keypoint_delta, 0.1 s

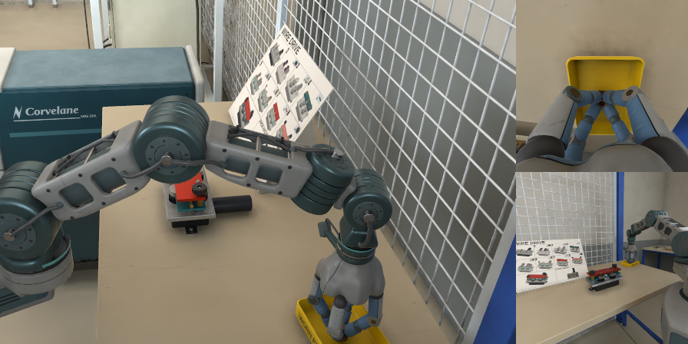R 182 737 673, 0 100 0, 92 0 -40, 12, tips 0 -14 157, 15 0 157, 0 16 157, -16 0 157. Base. Camera 773, 3 54 84, 100 -6 0

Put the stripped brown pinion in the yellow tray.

R500505500511500495489499505t500507497i490500495m500489495r511500494 B500500500
